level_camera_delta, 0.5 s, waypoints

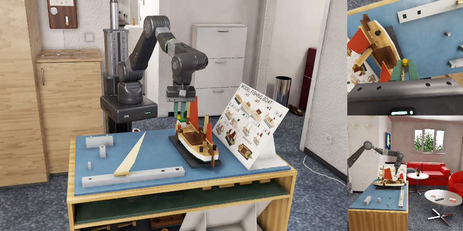R 33 472 1265, -4 98 20, -99 -1 -12, 14. Base. Camera 713, 1 35 94, 100 -3 0

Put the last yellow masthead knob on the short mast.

R607457495500507499486 B500500500
